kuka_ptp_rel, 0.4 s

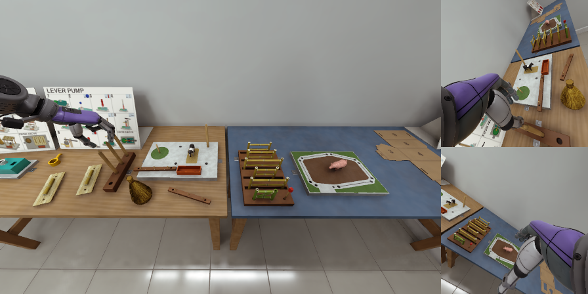R joints -4 83 91 121 102 -115 27, 274 -400 471, 0 0 -100, 100 0 0, 96, tips 15 -12 123, 21 106 124, 4 106 125, -13 107 122. L joints 115 69 -100 68 126 -62 -62, 535 419 202, 0 0 -100, -64 77 0, 36, tips 15 -21 124, 24 -72 125, 6 -72 125, -10 -40 66. Torso joints 460. Base. Head 0 45. Camera 154 0 550, 71 0 -70, 0 -100 0

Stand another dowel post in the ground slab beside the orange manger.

L: PTP_REL {A1 -2.42, A2 1.00, A3 0.90, A4 -2.33, A5 1.41, A6 -0.60, A7 -3.96}
L: GRIP(36.6)
